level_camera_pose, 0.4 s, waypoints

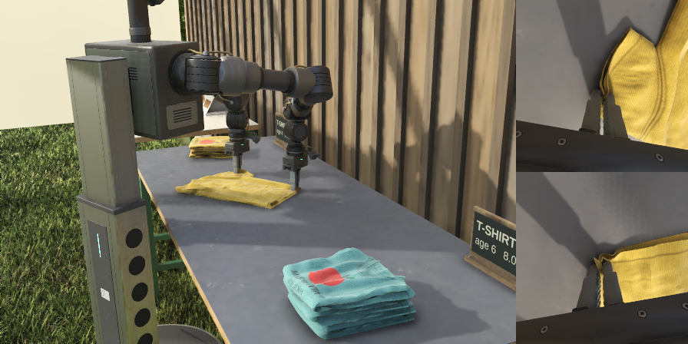R 113 659 1959, -4 100 -6, -53 -7 -85, 6. L -106 659 2197, -4 100 -6, -54 -7 -84, 6. Base. Camera 673, -1 29 96, 100 3 0
R528665740496600494447493415006 L473665799496600494446493416006 B500500500

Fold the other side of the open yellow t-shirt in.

R528665740496600494447493415007 L473665799496600494446493416001
